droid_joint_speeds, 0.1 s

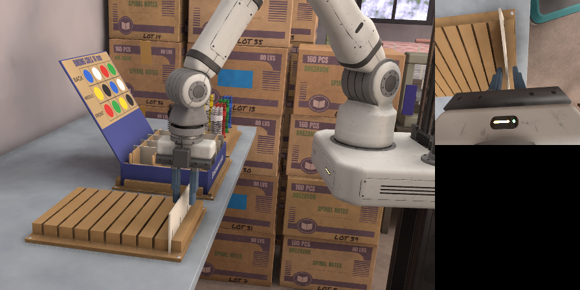R joints -32 38 107 0 34 133, 502 278 71, 1 0 -100, -98 18 -1, 22. Torso joints 544. Base. Camera 458 1178 447, -2 -96 -28, -100 1 4

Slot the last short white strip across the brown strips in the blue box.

[0.00, 0.00, 0.00, 0.00, 0.00, 0.00, 1.00, 0.000, 0.000, 0.000, 0.00]
